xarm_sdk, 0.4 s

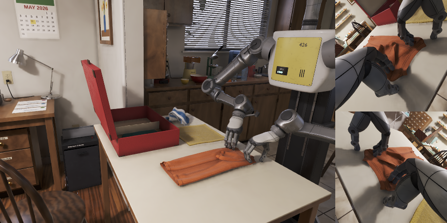R 367 -75 17, 5 3 -100, 88 47 5, 47, tips 13 19 134, 25 83 135, 7 82 135, -11 83 132. L 378 70 17, 5 -3 -100, -88 47 -6, 42, tips 14 -22 134, 25 -79 135, 6 -80 135, -11 -80 131. Base. Camera 1175 681 522, -45 -84 -30, -88 47 3
right.set_servo_cartesian([366.6, -75.2, 17.3, 176.9, -0.2, 118.0])
right.set_gripper_position(385)
right.move_thumb(13.5, 19.3, 133.8)
right.move_index(24.5, 82.6, 135.3)
right.move_middle(6.5, 82.4, 134.9)
right.move_ring(-11.2, 83.1, 131.5)
left.set_servo_cartesian([377.9, 70.3, 17.5, -176.7, 0.0, -118.1])
left.set_gripper_position(340)
left.move_thumb(13.8, -21.6, 133.9)
left.move_index(24.8, -79.1, 135.0)
left.move_middle(6.5, -79.6, 134.9)
left.move_ring(-11.3, -80.4, 131.3)
base.move(0.0, 0.0, 0.0)

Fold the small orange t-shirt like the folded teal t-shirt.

right.set_servo_cartesian([371.6, -72.9, 14.7, 177.5, 0.2, 118.1])
right.set_gripper_position(299)
right.move_thumb(14.6, 24.3, 133.8)
right.move_index(24.5, 75.5, 135.3)
right.move_middle(6.5, 76.6, 134.7)
right.move_ring(-11.2, 74.9, 131.5)
left.set_servo_cartesian([381.8, 68.9, 14.7, -177.5, 0.0, -118.1])
left.set_gripper_position(251)
left.move_thumb(15.2, -27.6, 134.0)
left.move_index(24.8, -73.3, 135.0)
left.move_middle(6.4, -73.8, 134.7)
left.move_ring(-11.3, -72.7, 131.3)
base.move(-0.1, 0.2, 0.0)
